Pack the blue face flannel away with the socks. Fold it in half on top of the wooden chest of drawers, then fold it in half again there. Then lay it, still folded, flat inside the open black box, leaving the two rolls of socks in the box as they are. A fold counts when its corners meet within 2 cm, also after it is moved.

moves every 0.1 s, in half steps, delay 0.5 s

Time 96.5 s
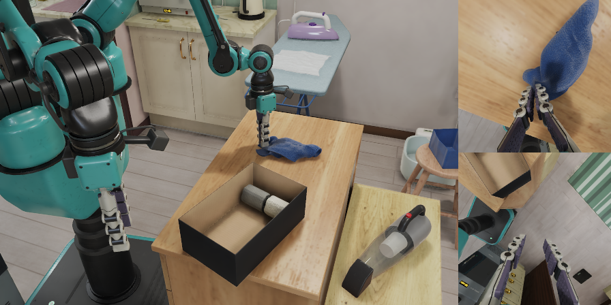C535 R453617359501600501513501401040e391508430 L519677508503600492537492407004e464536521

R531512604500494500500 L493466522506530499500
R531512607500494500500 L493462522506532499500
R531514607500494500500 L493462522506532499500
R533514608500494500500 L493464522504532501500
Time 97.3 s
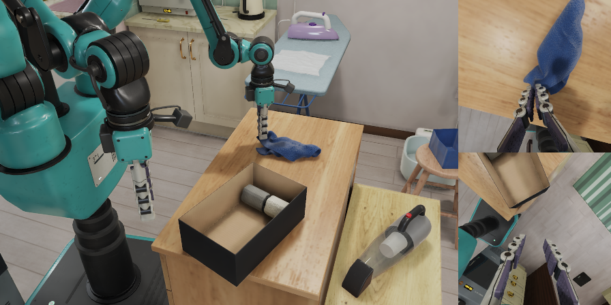C535 R460621381500600500517500402040e388507436 L518671512501600495516495401003e461532522

R543516614503492500500 L496474525503538500500
R548518615501492498500 L498478529503542500500
R551518617501490498500 L500482530502544501500
R554520620501488498500 L501486531500546500500
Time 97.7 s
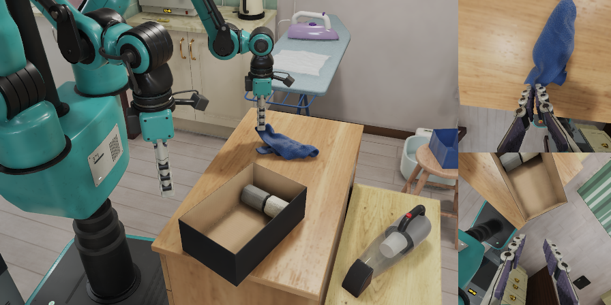C535 R466623398500600499521499402037e387507439 L518665515500600497498497400003e457528524

R557522622503488500500 L501488531500548500500
R559522624503488500500 L501490531501550498500
R559522624503488500500 L501490531501550498500
R559522624503488500500 L501490531501550498500
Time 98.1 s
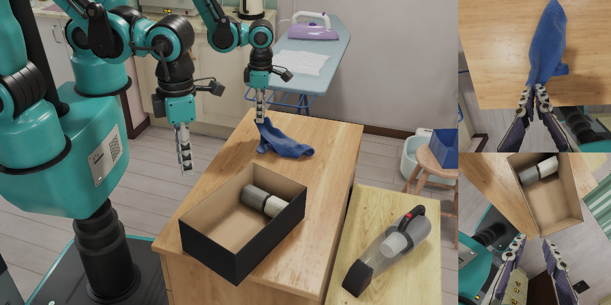C535 R473627417500600499525499403037e390507440 L517662520500600499476499403003e454525525

R559522624503488500500 L501490531500550500500
R559522624501488498500 L501490531500550500500
R558526621501488498500 L501492531500548500500
R558532615501490498500 L501496531500548500500
